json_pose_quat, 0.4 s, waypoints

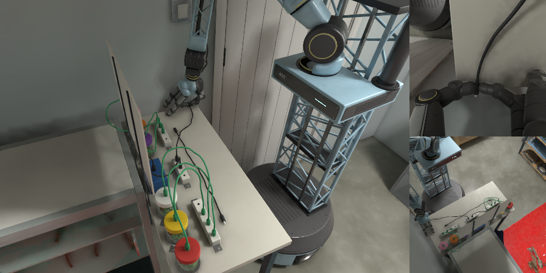R 437 -376 858, 5 -20 -98, 100 -4 6, 5, tips 0 -17 157, 30 113 167, 0 12 159, -30 107 170. Camera 910 665 1678, -36 -65 -67, -88 47 1
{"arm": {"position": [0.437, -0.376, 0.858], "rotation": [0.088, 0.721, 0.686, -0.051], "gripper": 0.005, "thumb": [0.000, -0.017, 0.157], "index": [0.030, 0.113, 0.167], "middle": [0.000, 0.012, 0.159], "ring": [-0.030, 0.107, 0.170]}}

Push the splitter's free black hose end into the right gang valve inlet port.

{"arm": {"position": [0.446, -0.353, 0.891], "rotation": [0.088, 0.769, 0.631, -0.049], "gripper": 0.000, "thumb": [0.000, -0.001, 0.147], "index": [0.030, 0.108, 0.170], "middle": [0.000, -0.012, 0.143], "ring": [-0.030, 0.098, 0.175]}}
